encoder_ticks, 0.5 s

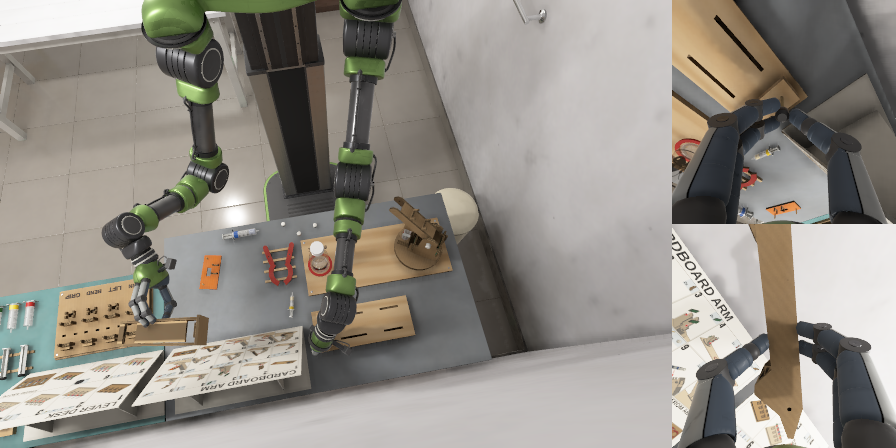R joints 34 16 114 47 -90 -12, 660 -400 1172, 99 13 8, -2 -42 91, 25, tips 0 -22 145, 12 20 146, -12 19 146. L joints -17 48 43 22 -57 145, 752 -20 902, 0 0 -100, 70 -71 0, 9, tips 0 14 146, 12 -13 147, -12 -11 147. Torso joints 637. Base. Camera 858 12 2096, -36 5 -93, 17 98 -1
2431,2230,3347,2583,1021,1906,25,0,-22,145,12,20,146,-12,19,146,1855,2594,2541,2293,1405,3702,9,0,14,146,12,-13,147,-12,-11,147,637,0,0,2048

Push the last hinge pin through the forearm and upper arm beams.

2431,2230,3347,2583,1021,1907,10,0,6,133,12,-6,135,-12,-6,134,1855,2593,2544,2293,1403,3703,0,0,4,141,12,-5,143,-12,-3,144,637,0,0,2048
